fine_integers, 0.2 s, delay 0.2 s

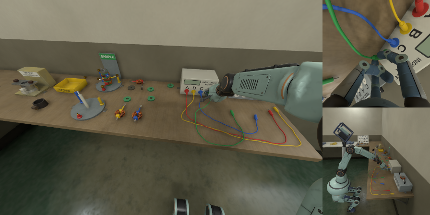R 648 8 868, 64 1 -76, 76 1 65, 18, tips 0 27 100, 13 3 143, -10 2 142. Base. Camera 100 223 1279, 70 11 -70, 15 -99 0
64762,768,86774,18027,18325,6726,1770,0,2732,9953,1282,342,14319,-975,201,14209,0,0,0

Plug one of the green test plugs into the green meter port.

65162,755,86105,17716,18377,6875,260,0,2833,10253,32,61,13697,345,33,13489,-5,0,0
